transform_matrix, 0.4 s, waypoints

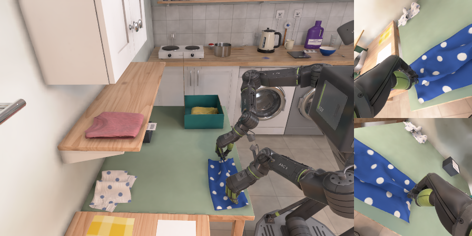R 484 -55 865, 0 1 -100, 100 9 0, 0, tips 12 51 121, 21 46 124, 1 53 127, -12 47 122, -28 49 109. L 470 179 862, -1 0 -100, -99 -11 1, 0, tips 16 -40 125, 21 -51 126, 5 -48 126, -12 -47 122, -27 -49 109. Base. Camera 648 851 1625, 6 -86 -51, -100 -5 -3
right matrix: -0.090 0.996 0.003 0.484 0.996 0.090 0.006 -0.055 0.006 0.004 -1.000 0.865; gripper: 0.000; thumb: 0.012 0.051 0.121; index: 0.021 0.046 0.124; middle: 0.001 0.053 0.127; ring: -0.012 0.047 0.122; little: -0.028 0.049 0.109
left matrix: 0.110 -0.994 -0.008 0.470 -0.994 -0.110 0.003 0.179 -0.004 0.008 -1.000 0.862; gripper: 0.000; thumb: 0.016 -0.040 0.125; index: 0.021 -0.051 0.126; middle: 0.005 -0.048 0.126; ring: -0.012 -0.047 0.122; little: -0.027 -0.049 0.109
base: 0.000 0.000 0.000

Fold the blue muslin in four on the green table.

right matrix: -0.090 0.996 0.004 0.471 0.996 0.090 0.006 -0.055 0.006 0.004 -1.000 0.866; thumb: 0.019 0.079 0.104; index: 0.018 0.027 0.114; middle: 0.005 0.038 0.119; ring: -0.012 0.048 0.122
left matrix: 0.118 -0.993 -0.009 0.459 -0.993 -0.118 0.002 0.178 -0.003 0.009 -1.000 0.864; thumb: 0.021 -0.081 0.102; index: 0.019 -0.027 0.115; middle: 0.005 -0.037 0.119
